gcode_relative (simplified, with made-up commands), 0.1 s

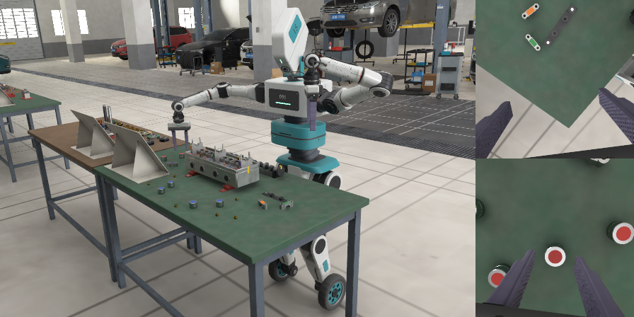R 354 -658 60, 0 0 -100, 70 -72 0, 58. L 330 334 351, 0 0 -100, -71 -71 0, 128. Base. Camera 1667 1447 763, -61 -73 -30, -76 65 -5

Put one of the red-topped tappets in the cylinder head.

T1 G91 G1 X-0.1 Y0.1 Z-7.9 A-0.1 B-0.2 C0.0 S47.7
